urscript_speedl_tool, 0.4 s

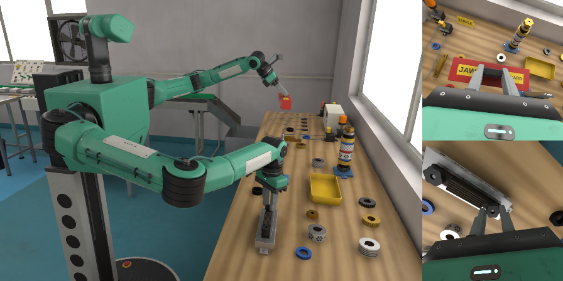R 192 577 899, 0 100 0, -48 0 87, 27. L 348 301 1439, 68 73 -9, -13 0 -99, 35. Base. Camera 1467, -1 35 94, 100 1 0

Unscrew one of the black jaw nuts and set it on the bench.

speedl(in_tool([0.000, -0.001, 0.000, 0.00, 0.01, 0.49]), a=5) # right
rq_move(157) # right
speedl(in_tool([0.000, 0.000, 0.000, 0.00, 0.00, 0.00]), a=5) # left
rq_move(197) # left
set_base([0.000, 0.000, 0.000])
